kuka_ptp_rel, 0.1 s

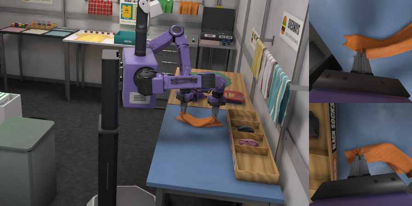R joints 96 6 69 74 -53 -85 -7, 521 32 871, 0 0 -100, -99 -12 0, 4. L joints 124 26 45 130 -66 -58 -31, 341 97 871, 0 0 -100, 70 -71 0, 4. Torso joints 744. Base. Camera -109 -1856 1709, 13 92 -37, 99 -11 6

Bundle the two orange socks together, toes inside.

R: PTP_REL {A1 -0.24, A2 -0.04, A3 -0.10, A4 -0.18, A5 -0.20, A6 0.20, A7 -0.18}
R: GRIP(5.9)
L: PTP_REL {A1 -0.27, A2 -0.04, A3 -0.22, A4 -0.13, A5 -0.42, A6 0.20, A7 -0.01}
L: GRIP(5.7)
